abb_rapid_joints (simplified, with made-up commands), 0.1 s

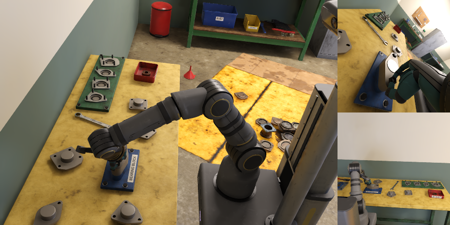R joints -18 29 4 86 -30 92 137, 458 50 67, -1 -3 -100, -33 -94 3, 4, tips 14 27 90, 15 50 92, 6 37 53. Torso joints 468. Base. Camera 350 812 836, -3 -81 -58, -99 -4 11
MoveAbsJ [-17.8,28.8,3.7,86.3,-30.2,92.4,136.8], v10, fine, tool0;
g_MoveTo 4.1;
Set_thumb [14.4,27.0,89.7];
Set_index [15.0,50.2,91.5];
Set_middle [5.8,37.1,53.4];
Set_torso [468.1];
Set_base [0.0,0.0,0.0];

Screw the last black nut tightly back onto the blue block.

MoveAbsJ [-15.5,39.8,-0.8,68.9,-13.6,107.5,158.3], v800, fine, tool0;
g_MoveTo 0.0;
Set_thumb [16.7,40.8,82.7];
Set_index [19.0,35.3,82.4];
Set_middle [5.7,37.1,53.3];
Set_base [0.1,0.1,0.0];
